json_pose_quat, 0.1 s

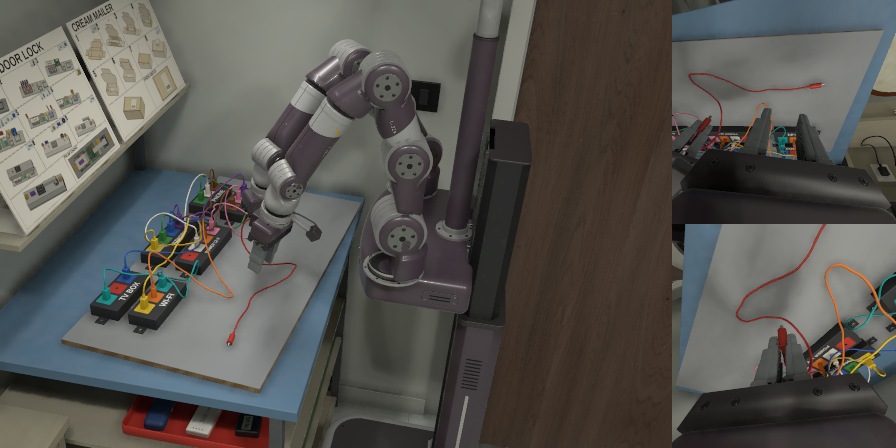R 400 35 144, 14 -14 -98, 75 66 1, 12. L 342 230 194, 26 -9 -96, 32 95 0, 36. Base. Camera -17 1504 1074, 13 -85 -51, -98 -19 6
{"right": {"position": [0.400, 0.035, 0.144], "rotation": [0.091, 0.411, 0.906, -0.036], "gripper": 0.012}, "left": {"position": [0.342, 0.230, 0.194], "rotation": [0.138, 0.159, 0.977, -0.024], "gripper": 0.036}, "base": [0.000, 0.000, 0.000]}

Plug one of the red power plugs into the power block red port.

{"right": {"position": [0.427, 0.036, 0.149], "rotation": [0.131, 0.346, 0.928, -0.040], "gripper": 0.008}, "left": {"position": [0.338, 0.243, 0.197], "rotation": [0.131, 0.078, 0.988, -0.009]}}
